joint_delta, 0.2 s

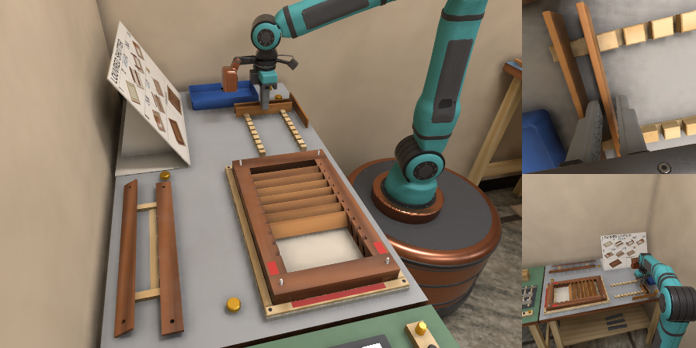R joints 10 -2 114 0 67 -15, 604 -93 42, 0 0 -100, -9 100 1, 16. Camera 793 966 607, -13 -77 -62, -99 16 2

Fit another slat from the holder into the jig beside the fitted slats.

R500499501499498503500
